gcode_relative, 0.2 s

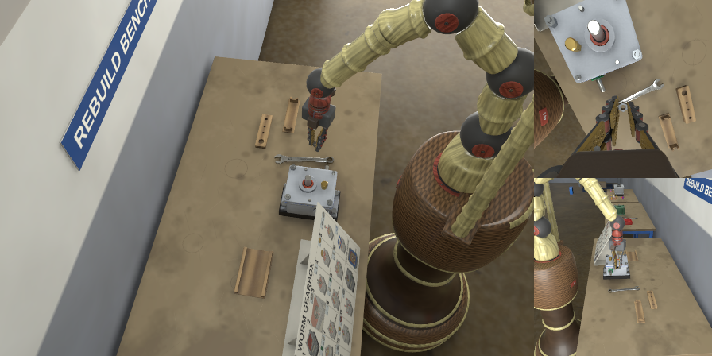R 482 106 173, 1 0 -100, 100 8 1, 16. Base. Camera 61 962 1465, 32 -43 -85, -84 -54 -4

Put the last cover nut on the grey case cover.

G91 G1 X-22.7 Y11.9 Z9.4 A0.4 B-0.1 C23.0 S0.3
